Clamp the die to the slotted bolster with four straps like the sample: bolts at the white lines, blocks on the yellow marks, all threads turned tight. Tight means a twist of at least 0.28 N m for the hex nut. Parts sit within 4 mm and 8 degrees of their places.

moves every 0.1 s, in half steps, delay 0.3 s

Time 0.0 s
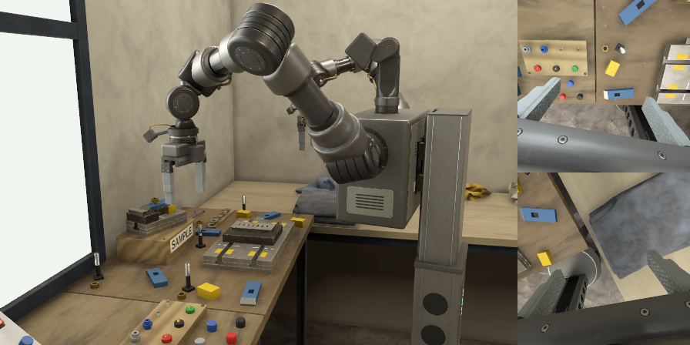C511 R549571715500600500544500590110e611485711 L460569520500600500544500590110e505483477

hold
R500496500 L500496500
R500486500e500488500 L500486500e500488500
R500474500e500474500 L500474500e500474500
R500464500e500462500 L500464500e500462500
R502454500e502456498 L502454500e502456500
R502446500e502452496 L500446500e504452502
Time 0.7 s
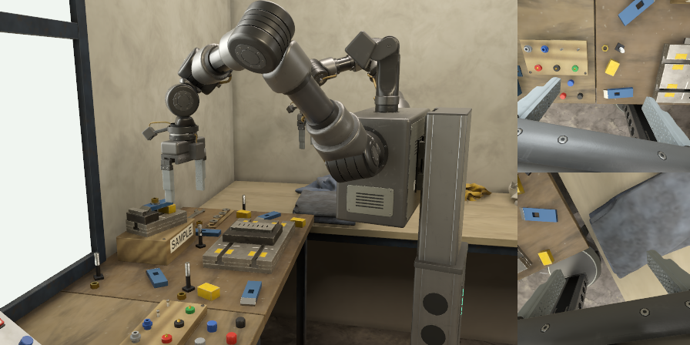C511 R549568715500600500544500590110e611482711 L460565520500600500544500590110e505480477

R500454500e500456498 L500452500e502456500
R500460500e498460500 L500460500e500460500
R500460500e500460500 L500460500e500460500
R500458500e500460500 L500460500e500460500
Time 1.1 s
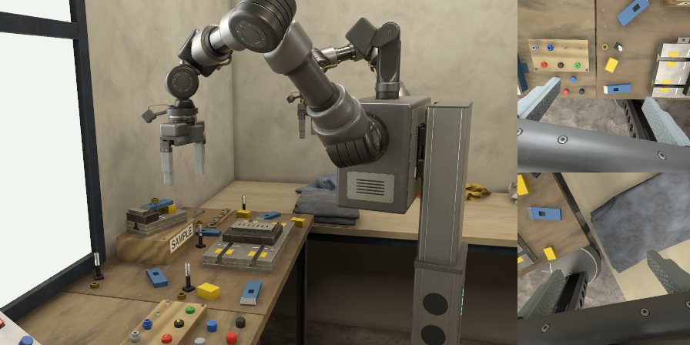C511 R549558715500600500544500590110e611472711 L460555520500600500544500590110e506471477

R500462500e500460502 L502462500e500460500
R500462500e500460502 L502462500e500460500
R500458500e500458500 L500458500e500458500
R500458500e500458500 L500458500e500460500
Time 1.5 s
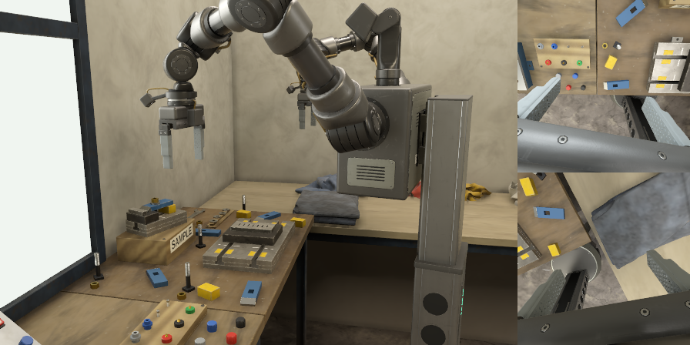C511 R549549715500600500544500590110e611464711 L460546520500600500544500590110e506462477

R500460500e500460500 L500460500e500460500
R500460500e500460500 L500460500e500460500
R500460500e500460500 L500460498e500460500
R500464500e500460502 L500462500e498460498
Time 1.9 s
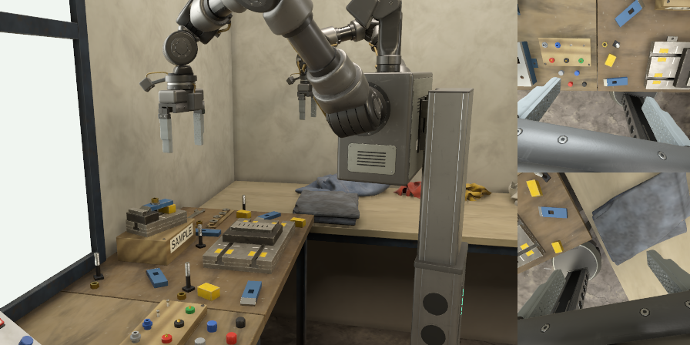C511 R549540715500600500544500590110e611455711 L460537520500600500544500590110e506453477

R500472500e498466506 L500472500e494466496
R502486500e498480506 L500486500e496480498
R500496500
hold
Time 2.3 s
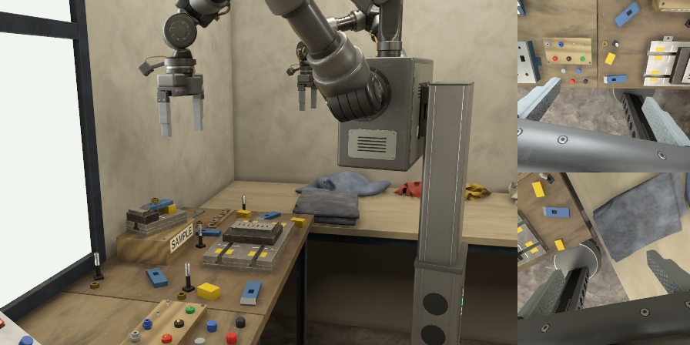C511 R549532715500600500544500590110e611446711 L461530520500600500544500590110e505445477

hold
hold
hold
B504500500
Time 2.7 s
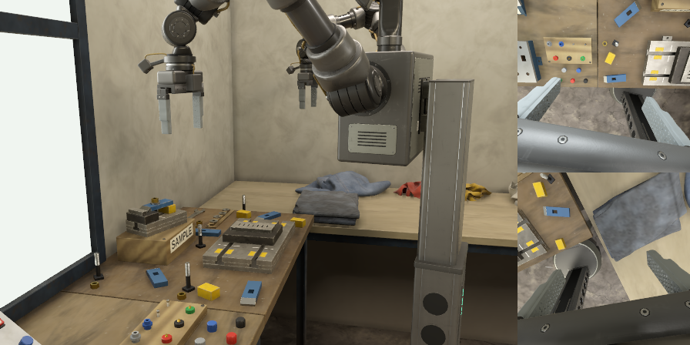C511 R549532715500600500544500590110e611446711 L460529520500600500544500590110e505444477

B517500500
B531500500
B538500500
B535500500
B524500500
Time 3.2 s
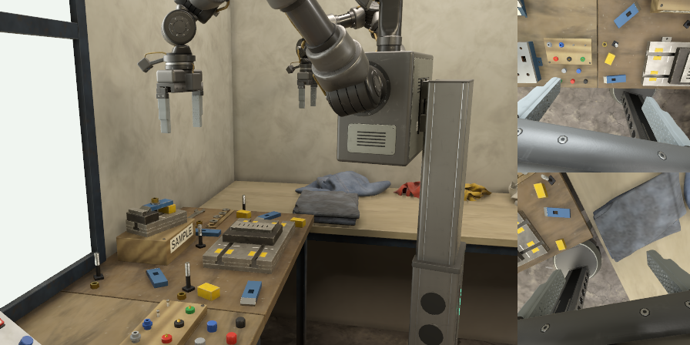C511 R547531716499600500544500590110e604445715 L458528521500600500544500590110e499444480

B508500496
B500500483
B498500465
R522494493 L520492495 B499500452
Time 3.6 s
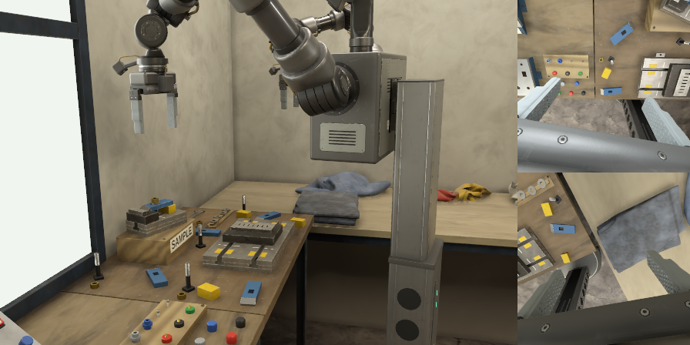C511 R530533724501600499544500590110e595445719 L441530529502600499544500590110e489444485

R502502508 L498498510 B500500449
R484510514 B500500456
B501500472
hold
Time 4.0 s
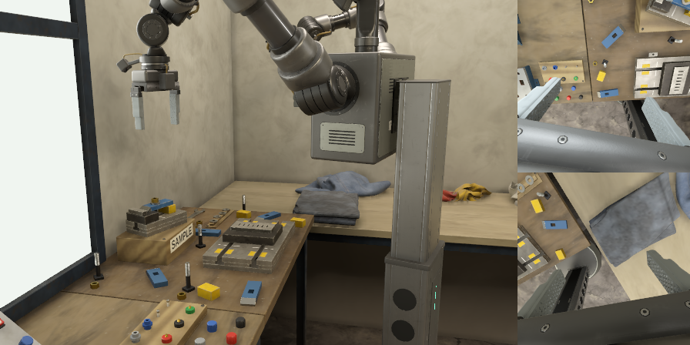C511 R552530726499600501554500584110e614445717 L442528542499600501553500584110e478444498

R506492486 L510496484
R506492488
hold
hold
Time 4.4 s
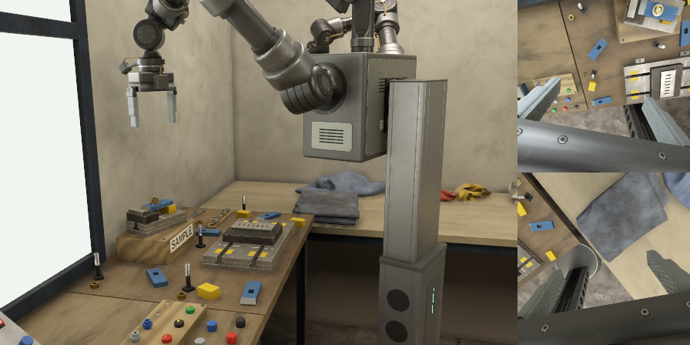C511 R559532731500600500560501580110e620446715 L436529555501600499559500581110e474444504

hold
hold
hold
hold
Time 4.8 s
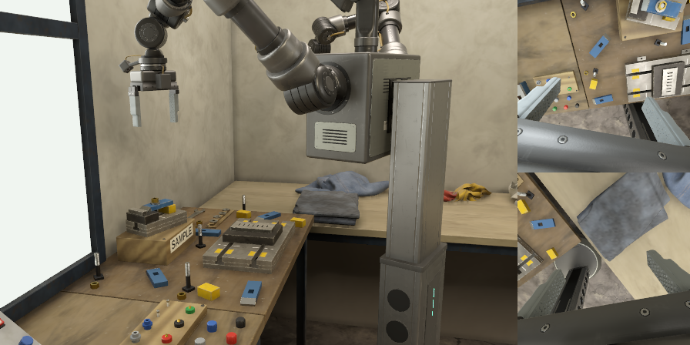C511 R560532729500600500559500580110e620445715 L438529553500600500559500581110e474444503

hold
L498500498
L496502494502498500500
L498502484502494500500
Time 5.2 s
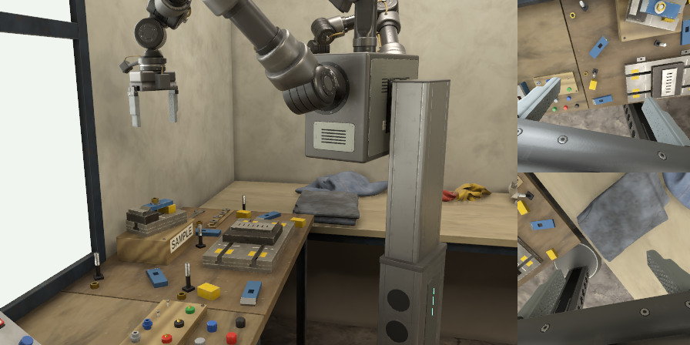C511 R560531729500600500559500580110e620445715 L438529553500600500559500581110e474444503

L499502472504492502500
L499504464506490502500e515510466
L499508458508488500500e517514460
L501512456508488500500e517520454
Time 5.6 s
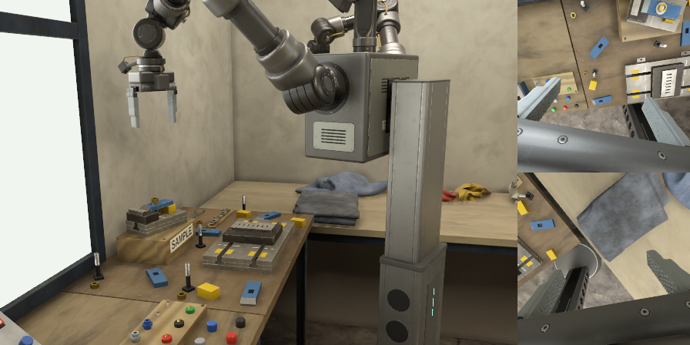C511 R559532730500600500559500580110e620445715 L437529551500600501557499582110e475446499

L501518456508486500500e517530448
L503522454510486498500e516536444
L507528456512486496500e516544442
L511538458514486496500e516552440
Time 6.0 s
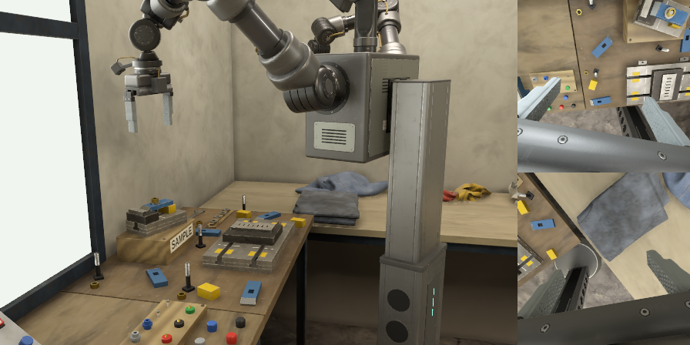C511 R560532729500600500559500580110e620445715 L437532542499600507549494587110e479450488

L515546464514486496500e516560440
L517552474516488494500
L522560485516492492500
L524564499516494490500e499582458
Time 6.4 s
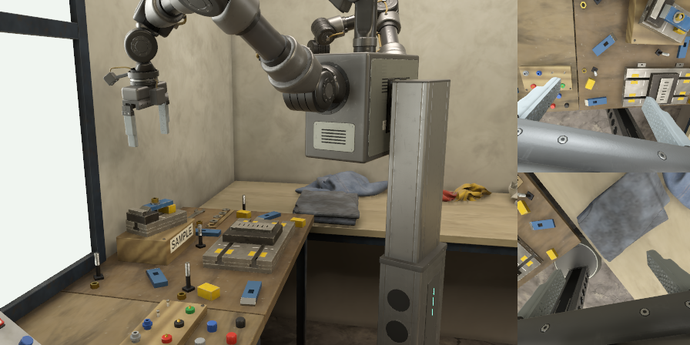C511 R560532730500600500559500580110e620445715 L438539532501599517539484591110e482461475

L526568515518496490500e493590466
L529568529518502490500e485594476
L529566543516506490500e478596485
L532562557516510490500e470592499
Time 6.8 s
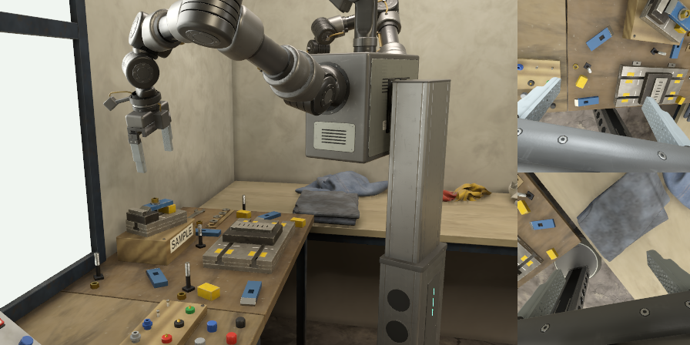C511 R560532729500600500559500580110e620445715 L443552530506595529532470590110e482480465

L534558571516514490500e462588513
L536552581514518492500e453582525
L536542585510522494500
Re498500500 L538536587508524496500e443562550
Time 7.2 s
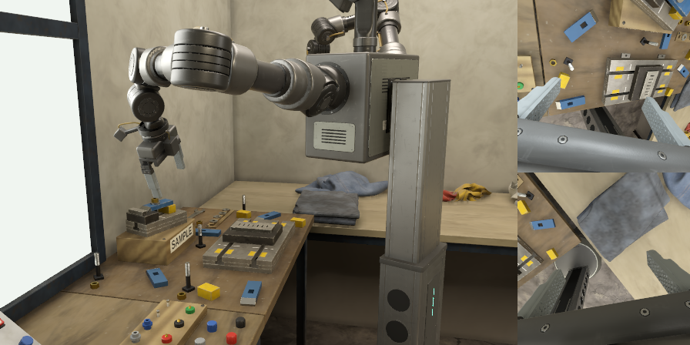C511 R560532729500600500559500580110e620446715 L450566540516590540534456583110e476500465

L538528587506528498500e444546558
L536518585504530502500e440534568
L538514579502532504500e442522572
L534510569498532508500e442506578
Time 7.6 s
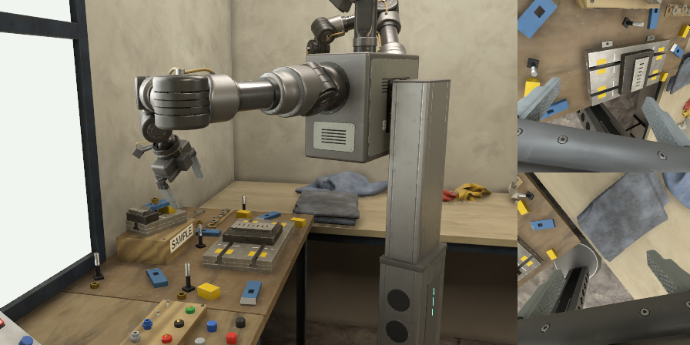C511 R560532729500600500560500580110e620445715 L458576559527586543545449573110e464514475

L528504561496532512500e444494582
L523500551494532512500e450482581
L519500541492530514500e456470579
L513498532491528518500e460460577
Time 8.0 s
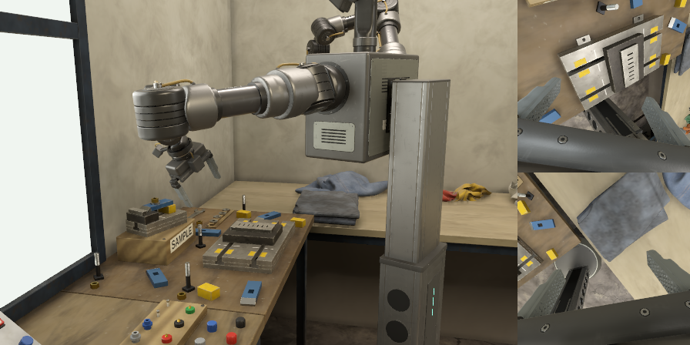C511 R560532730500600500560500580110e620445715 L466579575533587536563451560110e451516492

L505494524489526520500e468450573
L498492516489524520500e476448567
L494492508489520520500e484448558
L490490504489518518500e490442554
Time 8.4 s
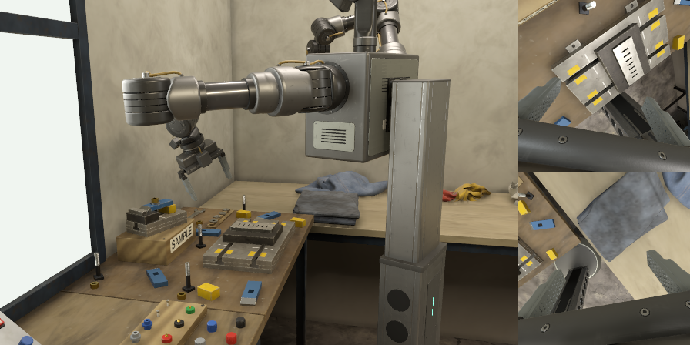C511 R559532730500600500560500580110e620446715 L469578584529593523581463546110e443507509

L486490500489516518500e495444552
L484488496489514518500e497450542
L484488494489512518500e499454538
L484488494490510516500e503456534
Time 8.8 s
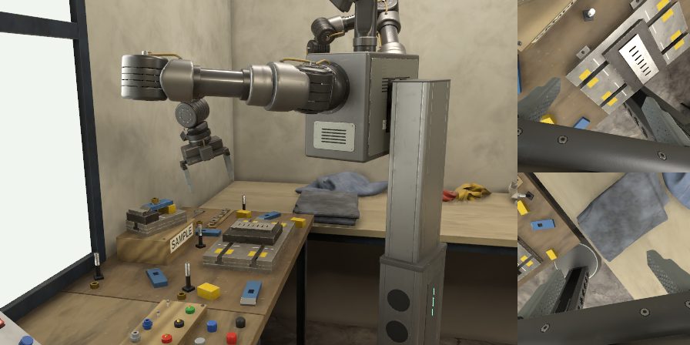C511 R560532730500600500560500580110e620445715 L468576586517598511591480536110e441496521

L484488494492508512500e505462526
L486490496494506510500e505470520
L490492496496504508500e504478516
L494496496496502504500e502486510
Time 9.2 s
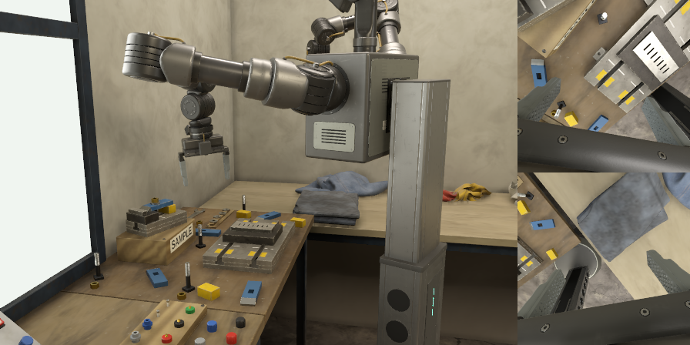C511 R560532730500600500559500580110e620445715 L464574585505600503596494529110e441486528

L498498498498502502500
hold
hold
hold
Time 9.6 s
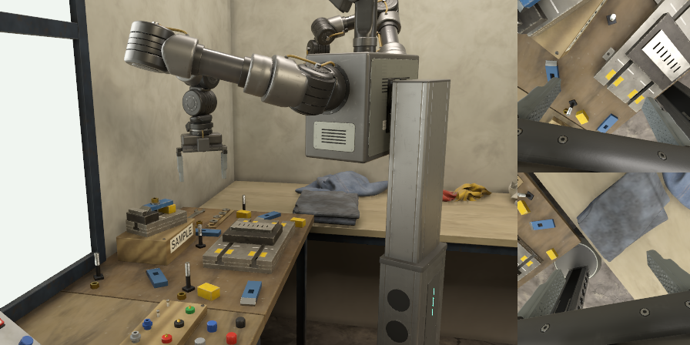C511 R560532730500600500559500580110e620445715 L462573584500600500597500526110e442483531

R504500502
R510500506500502502500
R518498511500506502500 L500500500
R526498515500508504500e530502497
R533498519500510504500e538504495
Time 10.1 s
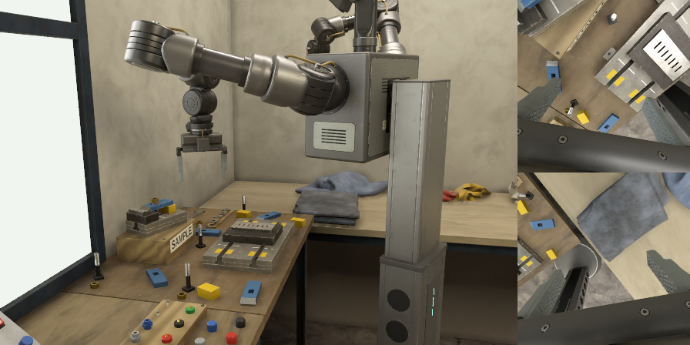C511 R560532730499600500560500580110e621446715 L462573584500600500597500526110e442483531

R539500519500510504500e544508497
R545502521500512506500e552512497
R551506521500512508500e560518498
R553512519498514508500e564524498
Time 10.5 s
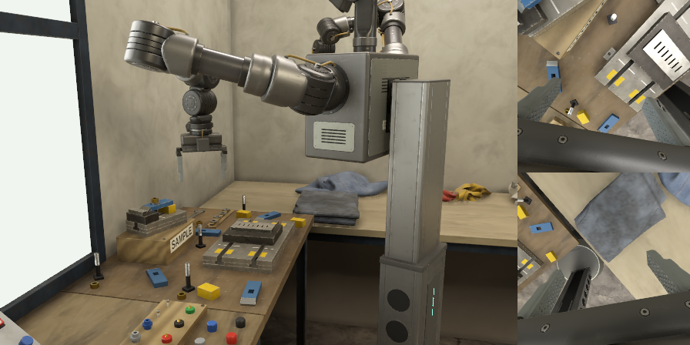C511 R566531733497600500565502576110e629447715 L462573584500600500597500526110e442483531

R555518518496514508500e566530498
R554524514494514510500e568538498
R552532509494514510500e570546498
R548538501492512510500e566552500
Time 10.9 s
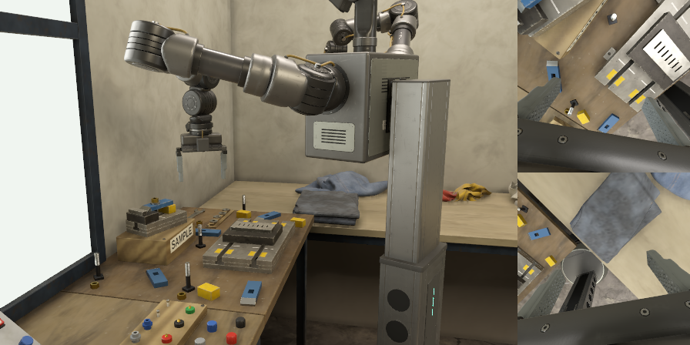C511 R577533738490600500572507570110e643452714 L462573584500600500597500526110e442483530

R542546495490510512500e564562502
R532552489488508512500
R519562481486504512500
R507564474486500512500
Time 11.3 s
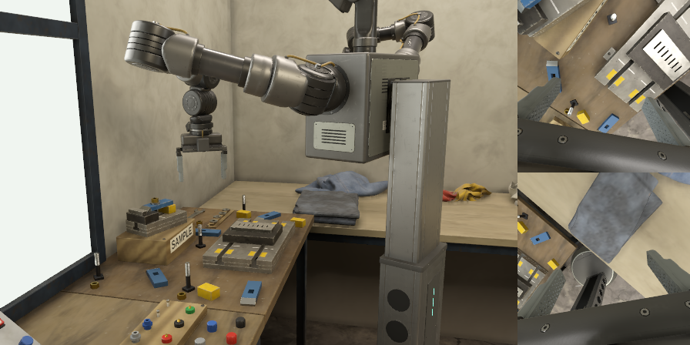C511 R588541739482598495577517562110e658464714 L462572584500600500597500526110e442483530

R493566468486498514500e530588513
R479566461484494514500e519598519
R465566453484490512500e503596526
R455560447486486512500e489590526
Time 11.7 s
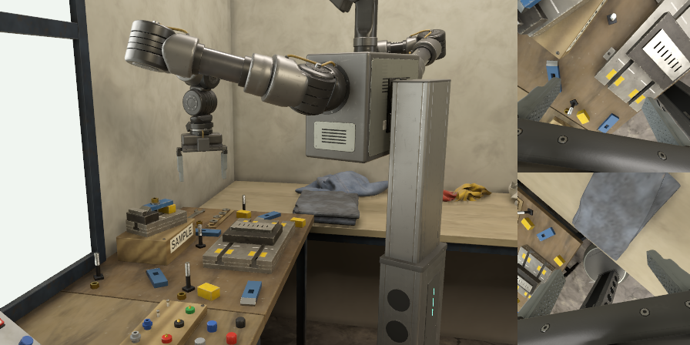C511 R591554734472595486576531558110e667482716 L462572584500600500597500526110e442483531

R444554442488482512500e475588529
R436546440490478510500
R432540436492474508500
R432532434494470508500e437556536 Le500498500
